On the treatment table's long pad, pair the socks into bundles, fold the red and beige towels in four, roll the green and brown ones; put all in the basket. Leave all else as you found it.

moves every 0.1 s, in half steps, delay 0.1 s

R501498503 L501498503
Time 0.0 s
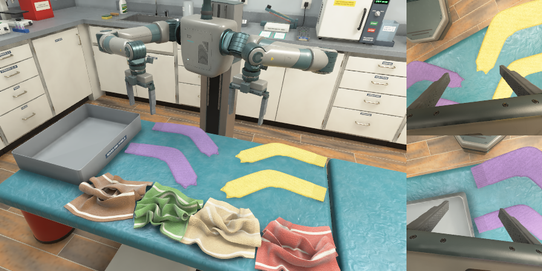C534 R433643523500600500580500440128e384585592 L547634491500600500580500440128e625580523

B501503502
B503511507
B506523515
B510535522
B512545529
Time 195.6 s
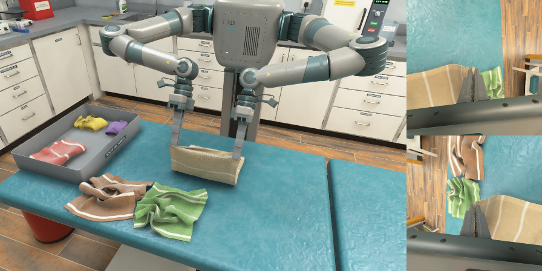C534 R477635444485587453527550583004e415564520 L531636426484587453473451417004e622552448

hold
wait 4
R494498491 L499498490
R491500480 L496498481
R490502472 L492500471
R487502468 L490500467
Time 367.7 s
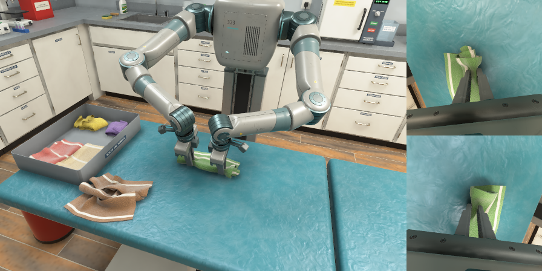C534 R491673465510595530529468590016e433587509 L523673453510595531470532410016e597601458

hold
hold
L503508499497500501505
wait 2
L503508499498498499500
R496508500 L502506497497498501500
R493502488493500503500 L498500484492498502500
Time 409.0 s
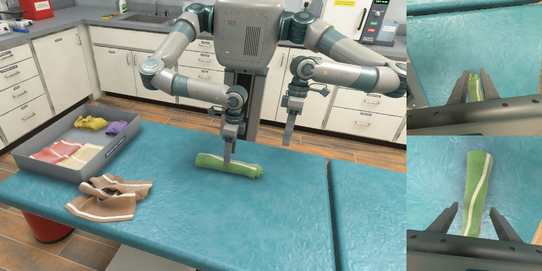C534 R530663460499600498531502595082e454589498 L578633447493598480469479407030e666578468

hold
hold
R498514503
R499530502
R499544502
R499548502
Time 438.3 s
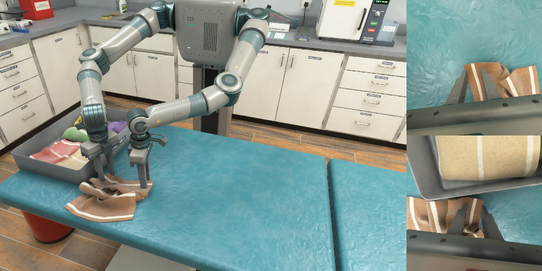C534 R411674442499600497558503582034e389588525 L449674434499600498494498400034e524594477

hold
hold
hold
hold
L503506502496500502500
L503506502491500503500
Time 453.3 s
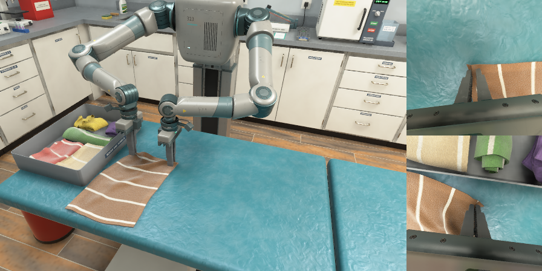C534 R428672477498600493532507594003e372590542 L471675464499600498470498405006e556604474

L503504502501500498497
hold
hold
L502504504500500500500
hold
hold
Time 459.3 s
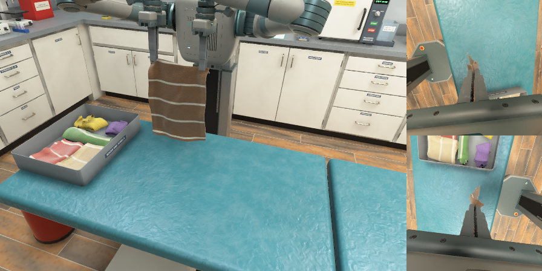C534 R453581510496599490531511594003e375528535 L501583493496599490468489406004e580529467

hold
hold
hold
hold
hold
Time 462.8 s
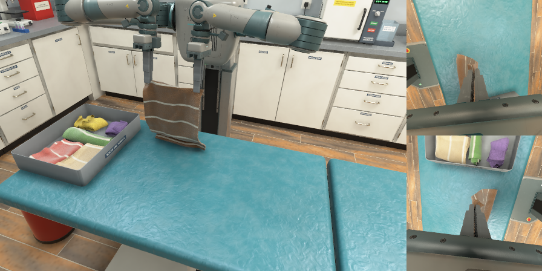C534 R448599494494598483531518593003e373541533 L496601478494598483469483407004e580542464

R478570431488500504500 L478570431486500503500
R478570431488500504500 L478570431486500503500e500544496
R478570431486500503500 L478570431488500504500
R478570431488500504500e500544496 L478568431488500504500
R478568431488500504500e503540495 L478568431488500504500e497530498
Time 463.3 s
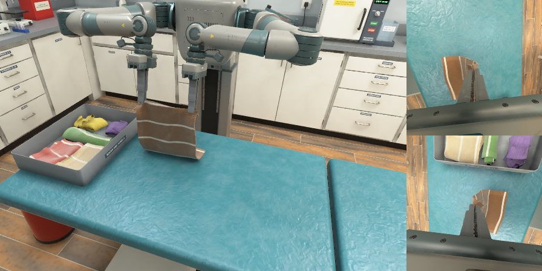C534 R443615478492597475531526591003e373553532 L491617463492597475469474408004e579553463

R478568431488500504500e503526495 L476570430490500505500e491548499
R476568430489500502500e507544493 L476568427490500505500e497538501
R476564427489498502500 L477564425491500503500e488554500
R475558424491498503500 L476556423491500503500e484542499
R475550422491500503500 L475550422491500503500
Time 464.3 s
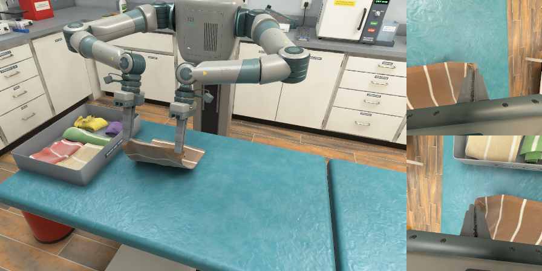C534 R433636449489593466530536589003e377565529 L481637434489593466470465411004e573565463

hold
hold
hold
hold
L502498501497500501500
hold
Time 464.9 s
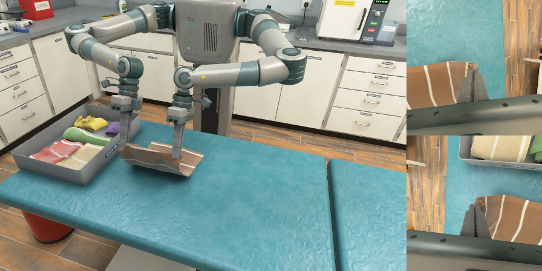C534 R432637445488593465529537588003e379566527 L480638430489593465470463412004e571566463

hold
hold
hold
R495508492 L495506492
R492518483 L490518482
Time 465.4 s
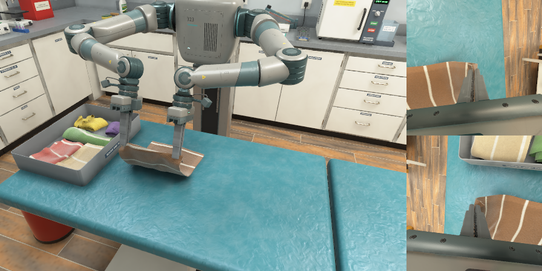C534 R432637444488593465529537588003e379566527 L480639429488593464470462412004e572566463

R488536471 L486534467
R485546461 L482546458
R483556456 L481554452
R484560454 L481558452
R484562454494500501500e528536487 L482560450493500503500
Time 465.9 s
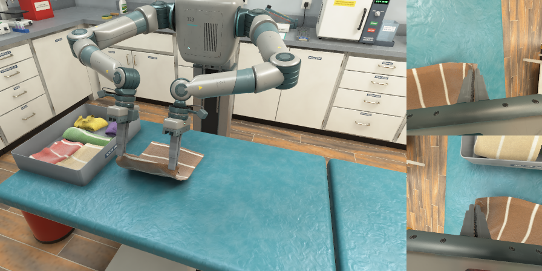C534 R429645438488593465529537588003e381570526 L477646422489593465470463412004e567570463

R484564454489500502500e525540490 L484564451490500505500
R487564458485500505500e522542495 L486564455485500505500
R487564465482500505500e517546499 L489564462482500505500
R491560477476500508500e507548507 L491558473476500508500
R495556490467500510500 L495552485469500511500
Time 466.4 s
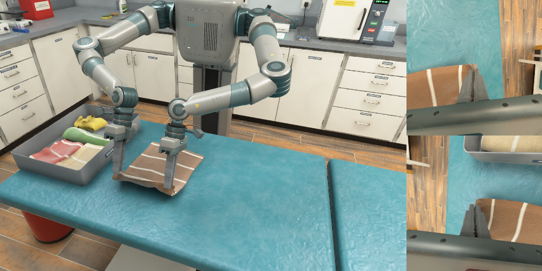C534 R426659429485589457528545585003e386579524 L473661412486589457472455415004e562580465

R501550503464500512500 L499544494464500512500
R503542509461500513500 L501538503461500513500e518554516
R507538519461498513500 L504532512458500513500
R511534531461498513500 L505528522460500514500
R514526538465500510500 L508522529464500512500
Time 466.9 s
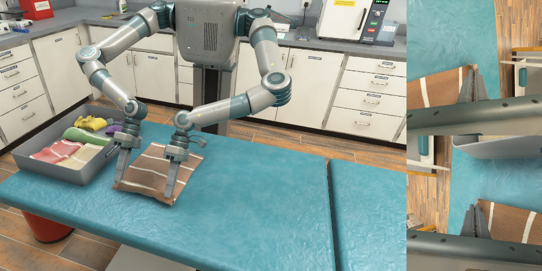C534 R426669431478574437523567571003e384591530 L473669413479574436477433430004e567591468

R514518538470500507500 L508514529472500510500
R510508525481500504500 L505506522481500507500
R506502513489500502500
L501500506
R501500503
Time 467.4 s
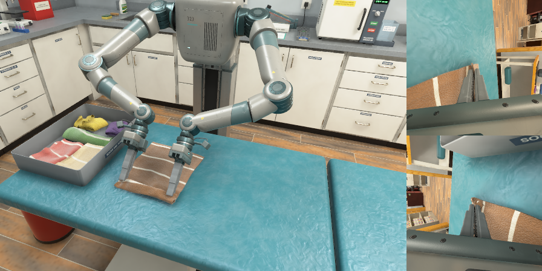C534 R428671435476565428521576561003e383598535 L474671416476564427480423439004e570597471

hold
hold
R504498512 L503498507
R507498522 L503498509
R509500530 L505498515
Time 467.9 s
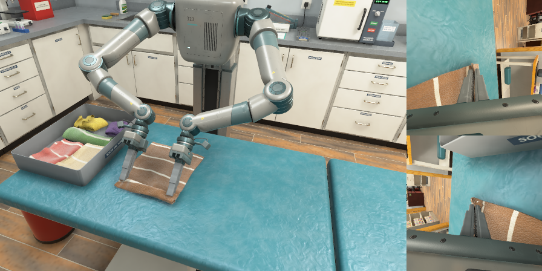C534 R428671436476564428521576561003e383598535 L474671417476564427480423439004e570597471

R511500531 L505496515
R508500524 L504496512
hold
hold
hold
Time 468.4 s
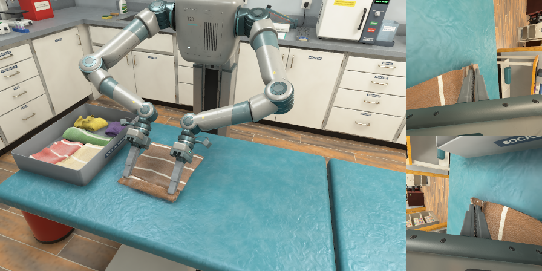C534 R430672440476564428521576561003e382600537 L475671419476564427480423439004e571598471

hold
R501496503499500502515 L501496503500500500514
R501492503
hold
hold
L500496500
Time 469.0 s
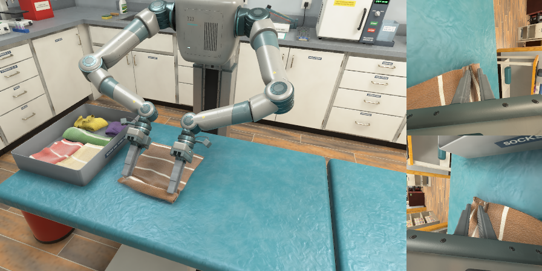C534 R430671440475564427520577561018e382599537 L475671419476564427480423439018e571598471

hold
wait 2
R505500510 L504498512
R509498520501500498500 L506498523
R510498528504500498500e494496501 L508498532501500498500
R510496533507500497500 L508496536504500498500
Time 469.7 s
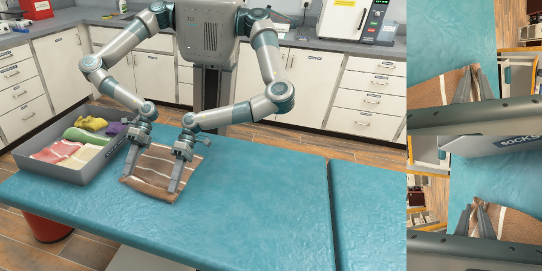C534 R431671442475564427520577561018e381600537 L476671420476564427480423439018e572598471

R510494533509500497500 L510492535509500497500e503486495
R511492531512500496500 L509490534512500496500
R508492524 L508490524
hold
L503496507
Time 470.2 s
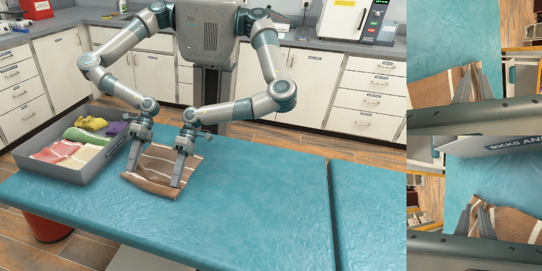C534 R432670448477569431522572565018e380597537 L478669426477569431478427435018e573596471

hold
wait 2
R500496500
hold
hold
R503484502510502495500 L499484502512500496500
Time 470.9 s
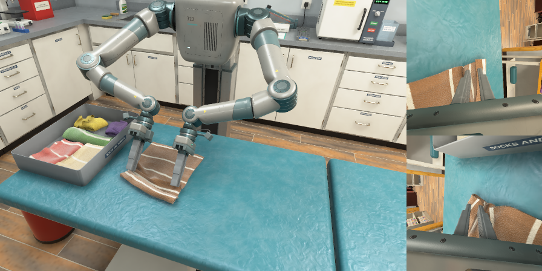C534 R432670448477569432522572566018e380597537 L478669427477569431478428434018e573596470

R506472506519504489500 L495470504522500493500
R506470506519504489500 L495468504520500494500
hold
hold
hold
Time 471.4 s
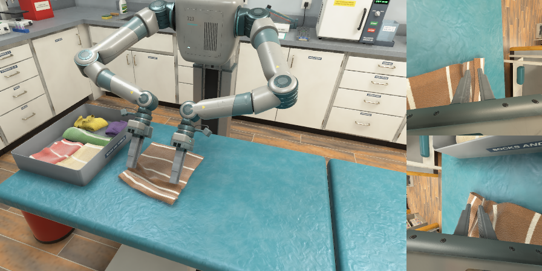C534 R433666448480576439527565571018e379593536 L477666427480576438476435428018e572590468

hold
hold
R502494497507504497513 L497494498507502497513
R505490492514506493500 L492490495516502494500
R507484485525510487500 L486486489526502489500
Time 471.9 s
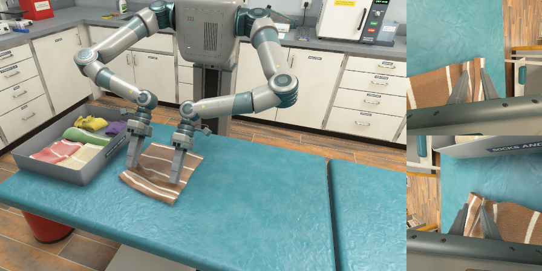C534 R433666448480579441529562573031e379592535 L476665427480578441475438426031e572589468

R508484481533512483500 L483486486535504487500
R510484478536514481500 L479486484539504485500
R510488478540516478500 L479488484540504486500
R510490478540516478500 L478490483543504485500
R510492478540516478500 L480494483543504485500
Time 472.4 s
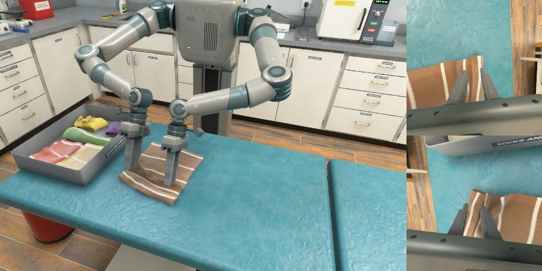C534 R434664444486591461541541581031e383587529 L473664424487591460468459415031e564582465

R508498477539518480500 L479498481543506485500
R508504477540518483500 L479504484542506487500
R508512477540520483500 L480512483539506487500
R507520478539520485500 L482520484539504487500
R505524482535518487500 L484524485534504488500
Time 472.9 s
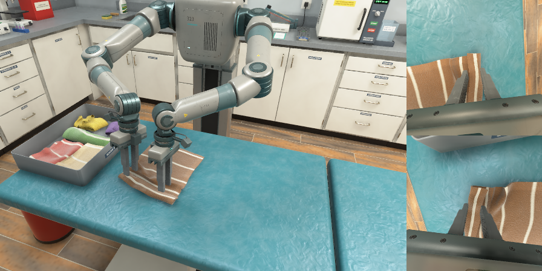C534 R436665438496600492557509582031e398585518 L469665419498600492462491408031e543580467

R504524486528514490500 L488522490527504491500
L493514496518502495500
R503506499509504497500
R502500501503502499500 L502500504
hold
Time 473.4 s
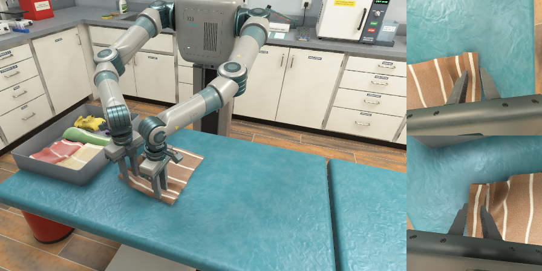C534 R436669436502600505562495578031e409585513 L467668417502600505460505408031e527582471

hold
hold
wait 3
R500496504 L504496505
hold
hold
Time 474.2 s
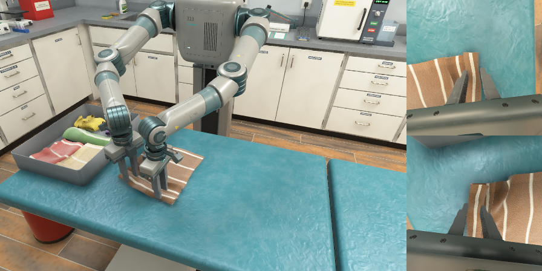C534 R436669436501600505562495578031e409585513 L467668417502600505460505408031e527582471

hold
R499506502500498500504 L501506503
R498516499500496500500 L501516503500502500500
R497524498500494500500 L499524502
R496526495498494499500 L500526500
R496526495498494499500 L501524498500502500500
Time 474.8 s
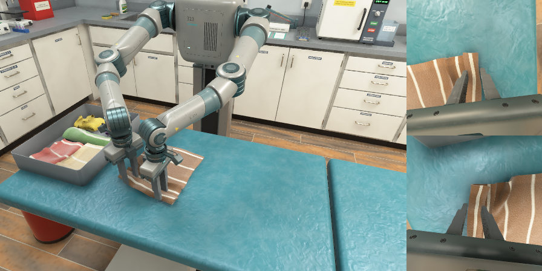C534 R436671436501600506561495579035e411586513 L467671417502600505460505409031e525583472

R497526498500494500500 L500524500
R497518501 L502516501
hold
R499504502 L502502504
hold
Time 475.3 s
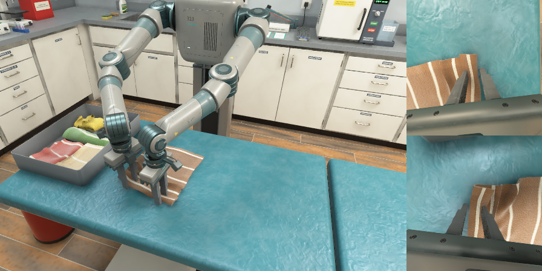C534 R435675435502600506558494581035e414588512 L467675416502600505459506409031e520585475

hold
hold
hold
hold
R499502502497500501495 L502500504499500502495
hold
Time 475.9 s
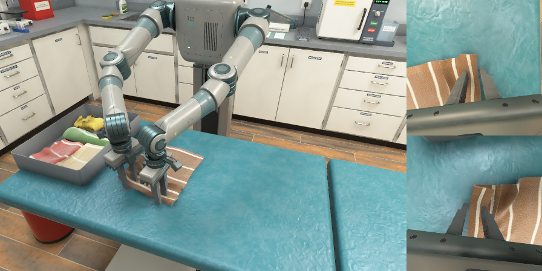C534 R435675435502600506558494581035e415588512 L467675416502600505459506409032e519585476

R499502502499500502495 L502500504499500502495
R499504502499500502495
L502502504500500500495
R499504502499500502495
L504502505500500500495
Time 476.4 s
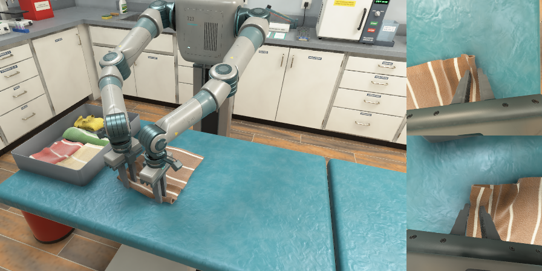C534 R435675434502600505558495581022e414588512 L466675416501600505459505409018e519585476

R499504502500500500495
L504502505500500500495
R501504503500500500495
L506502506500500500497
R500504504499500502496
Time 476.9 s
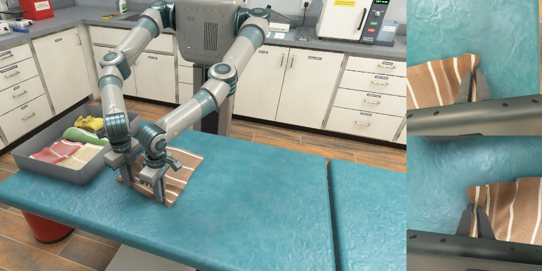C534 R435675434502600506558494581014e414588512 L466675416501600505459505409009e519585476

L506504506498500499497
R499504502499500502497
hold
R499506502500500500497
hold
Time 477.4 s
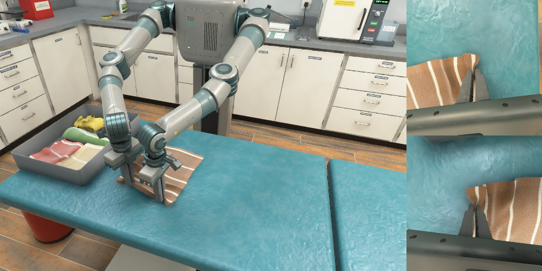C534 R435675434502600505558495581005e414588512 L466674416501600504459505409007e520585475

hold
hold
hold
R501506503499500502505
hold
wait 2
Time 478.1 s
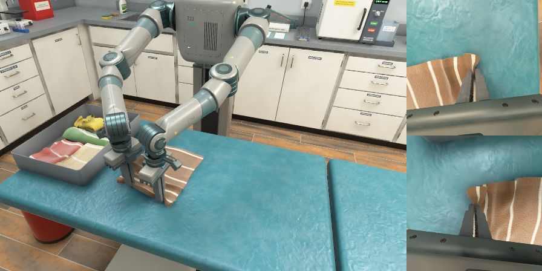C534 R435675434502600505558495582005e414588512 L466674416501600504459505409007e520585475

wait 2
R497496498494494501500 L506496502496498500500
R497488491491488503500e483488504 L506488502491496503500
R493478481481480507500 L505478496482492505500e576486468
R492470476475476510500 L503472492476490508500e586480467
R491466473471474512500 L501468487469490511505
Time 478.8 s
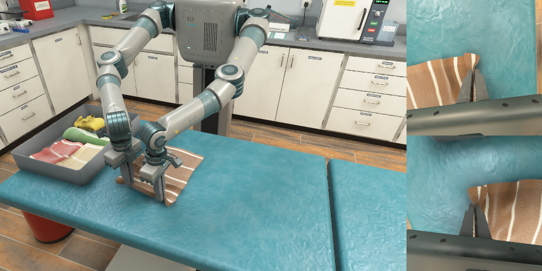C534 R434674433500600501554499584005e411587512 L466673416500600500460500408006e527584472

R491468473468474513500 L498470484468490513500
R494472477465476513500 L499472487465492513500
R495476485464478515500 L498478492464492515500
R499478494461484515500 L500478500461494515500
R502478501460488517500 L503480507461496515500
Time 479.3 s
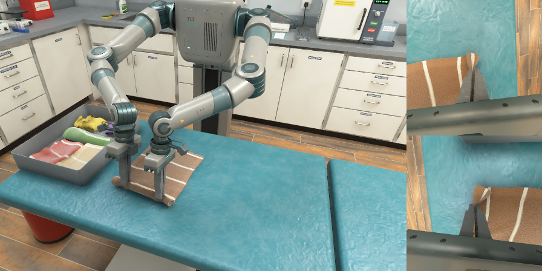C534 R433668427492597479538523590005e400584517 L466668412493597478467477408005e543580467

R502482504464490515500 L504482512465498513500
R503486507471492512500 L505488515472498510500e540500497
R503490507 L502492511481500507500
R502494504491498503500 L500496507491500503505
hold
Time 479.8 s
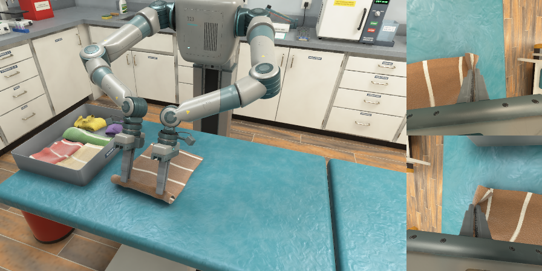C534 R433665428485589457528545584005e392585522 L466665414486589457472455415005e555580465

L501498503
hold
R501498503
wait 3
L502498501497500501500
L500500500
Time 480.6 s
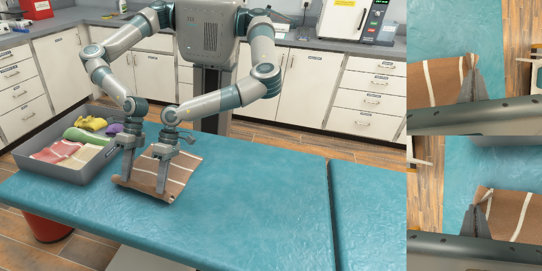C534 R433665428485588456528547584005e391585522 L466665414485589456472454416005e555580465

hold
hold
L499498502500500500500
hold
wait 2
R501498506492500502500 L502498504494500501500
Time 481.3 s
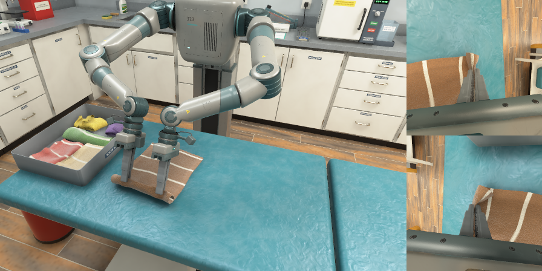C534 R433665428485588456528547584005e391585522 L466665414485588455472453416005e555580465

R502500508486500503500 L505498508488500504500
R505502515478500507500 L507500514478500507500
R506502520473500509500 L507502519473500509500
R510504525467500510500 L509504523467500510500
R509508527466500512500 L508506524465500510500
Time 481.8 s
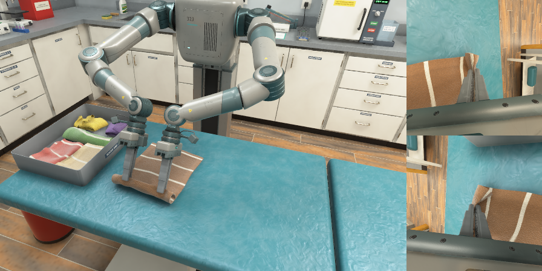C534 R434665430482582446526557578005e389587525 L467666416482582446474443422005e558582465

R509512530465500510500 L509510527465500510500
R511516531465500510500e494548527 L509514530466500512500
R512520536466500512500 L510518535466500512500
R513518542466500512500 L512518541466500512500
R515514543470500509500 L513514542470500509500e513550520
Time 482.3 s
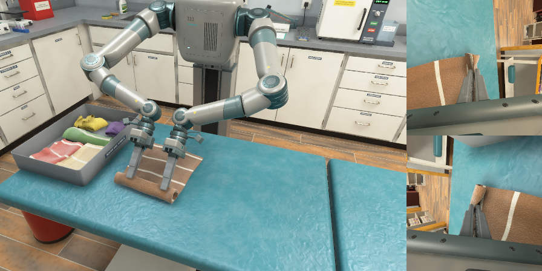C534 R436669437475564428520576561005e386598532 L469669422476565428479424439005e564594469

R513510542477500506500 L512508541476500508500
R509504530485500505500 L509504530
hold
R503498507
hold
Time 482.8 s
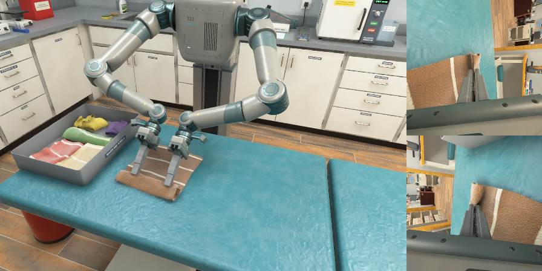C534 R438670442473556421518583553005e387604535 L471671427474556421482417447005e566599471

hold
hold
R502496504500500500510 L501496506500500500510
R503496507 L502494508
hold
L501496506
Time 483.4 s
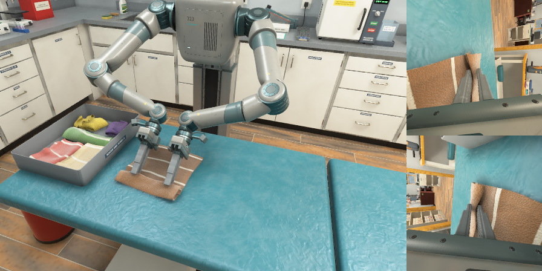C534 R438670442473556421518583553015e387604535 L471670428474556421482417447015e566599471

hold
hold
R502498511 L504498512
R506496520 L507498522
R508496529503500499500 L510496528503500499500
R509494530506500499500 L509496530506500499500
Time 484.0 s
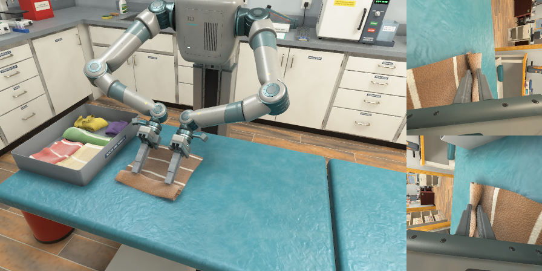C534 R439670445473556422518583553015e386605536 L472670430474556422482417447015e567599472

R509494530509500497500 L509494530509500497500
R509494527512500496500 L509492527510500495500
R506494520 L507492519509500497500
hold
hold
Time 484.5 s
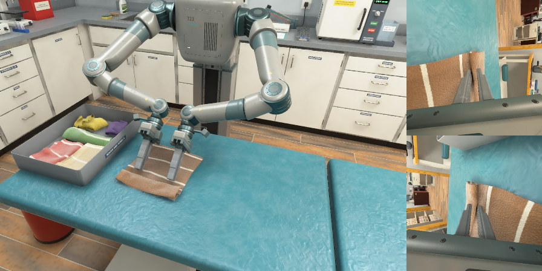C534 R440669449475561425519579558015e385604536 L473669435475561425480421442015e568598471

L501498503
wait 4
R500500500
hold
hold
R500498500
hold
hold
R502498504508500498500 L500498504507500497500
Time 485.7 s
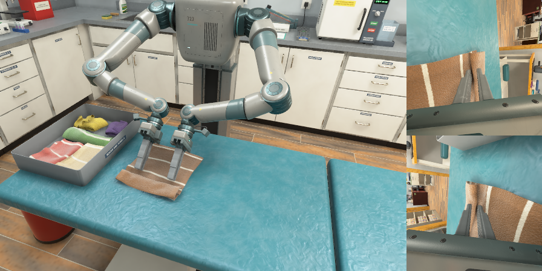C534 R440669449475561425519579558015e385603536 L473669435475562425480421442015e568598471

R501498506518500495500 L500498507516500494500
R502498508528500490500e495464482 L501498510527500491500e491462485
R502500511536500488500 L502500511536500488500
R502502511542500487500 L503502514543500485500
R503502509546500484500 L501502513548500486500
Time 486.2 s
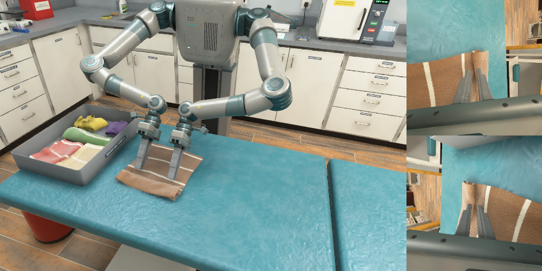C534 R440670450479575438524566571015e384597533 L474670436479575437476434429015e567591468

R505502508548500486500 L502502511548500486500
R503502507548500486500 L502502508548500486500
R504504505546500484500 L502504508548500486500
R504506505547500483500 L500506507548500486500
R502508504546500484500 L500508507548500486500
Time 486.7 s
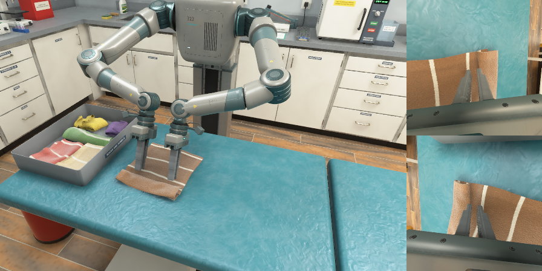C534 R441671451487593465529537588015e386590528 L474671438489593465470463412015e563584466

R502512504546500484500 L500512507545500486500
R502518504540500486500 L500518504541500488500
R503522502532500487500e539502473 L500522504533500490500
R502516504522500493500e528502482 L501518503520500494500
Re518498488 L500508504511500498500
